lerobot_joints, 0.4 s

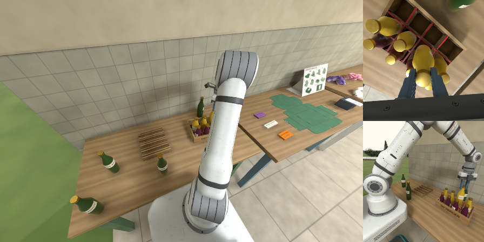R joints 38 31 91 0 57 -74, 514 -348 238, 0 0 -100, 59 -81 0, 24. Torso joints 536. Base. Camera -1 119 770, 65 -27 -71, -39 -92 0
{"j1.pos": 37.5, "j2.pos": 31.2, "j3.pos": 91.4, "j4.pos": 0.1, "j5.pos": 57.4, "j6.pos": -73.6, "grip.pos": 22, "t1.pos": 535.8, "forward.pos": 0.0, "left.pos": 0.0, "turn_left.pos": 0.0}

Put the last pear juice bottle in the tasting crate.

{"j1.pos": 37.5, "j2.pos": 31.9, "j3.pos": 92.4, "j4.pos": 0.1, "j5.pos": 55.6, "j6.pos": -73.7, "grip.pos": 0, "t1.pos": 535.8, "forward.pos": 0.0, "left.pos": 0.0, "turn_left.pos": 0.0}
